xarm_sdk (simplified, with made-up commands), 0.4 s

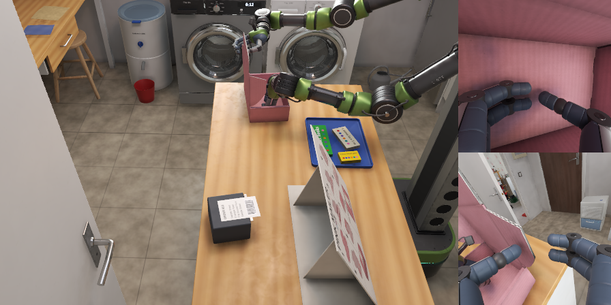R 807 -194 147, 65 71 -26, 68 -70 -22, 34, tips 0 -26 129, 12 25 131, -12 25 131. L 700 -31 10, 27 -29 -92, 1 -95 30, 8, tips 0 14 130, 12 -13 131, -12 -10 130. Base. Camera 794 1318 1025, 3 -72 -69, -100 -4 0
right.set_servo_cartesian([807.0, -193.9, 147.4, -139.5, -69.9, 5.3])
right.set_gripper_position(231)
right.move_thumb(0.0, -26.2, 129.4)
right.move_index(11.5, 24.9, 130.8)
right.move_middle(-11.5, 25.5, 130.8)
left.set_servo_cartesian([700.3, -30.8, 9.7, 161.9, -14.7, 5.5])
left.set_gripper_position(56)
left.move_thumb(0.0, 13.8, 129.7)
left.move_index(11.5, -12.8, 130.8)
left.move_middle(-11.5, -10.5, 130.3)
base.move(0.0, 0.0, 0.0)

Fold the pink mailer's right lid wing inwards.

right.set_servo_cartesian([772.2, -166.4, 143.3, -142.1, -69.8, 5.9])
right.set_gripper_position(233)
right.move_thumb(0.0, -25.8, 129.3)
right.move_index(11.5, 25.0, 130.7)
left.set_servo_cartesian([699.1, -32.9, -9.5, 160.2, -14.7, 5.6])
left.set_gripper_position(108)
left.move_thumb(0.0, 14.3, 130.1)
left.move_index(11.5, -13.1, 130.9)
left.move_middle(-11.5, -25.9, 139.4)
